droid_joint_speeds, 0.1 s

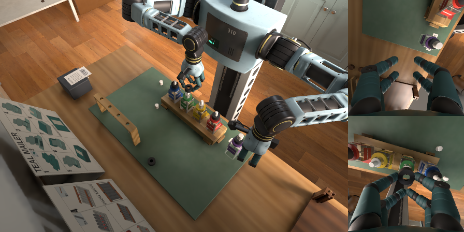R joints 104 18 -89 117 -76 89 -6, 314 13 986, 0 0 -100, 26 -96 0, 25, tips 19 -20 131, 19 21 131, -19 7 126, -19 -7 127. L joints 126 74 -113 106 -77 100 -132, 429 364 1026, -1 0 -100, -95 -30 1, 30, tips 18 23 131, 19 -23 131, -19 -24 132, -19 23 131. Torso joints 652. Base. Camera 803 404 1659, -40 -40 -83, -71 70 1

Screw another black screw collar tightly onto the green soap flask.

[-0.07, 0.00, -0.08, 0.04, -0.11, -0.07, 0.03, 0.91, 0.000, 0.000, 0.000, 0.000, 0.000, 0.000, 0.000, 0.000, 0.000, 0.000, 0.000, 0.000, 0.00, 0.00, 0.00, 0.00, 0.00, 0.00, 0.00, 0.73, 0.000, 0.000, 0.000, 0.000, 0.000, 0.000, 0.000, 0.000, 0.000, 0.000, 0.000, 0.000, 0.000, 0.000, 0.000, 0.00]
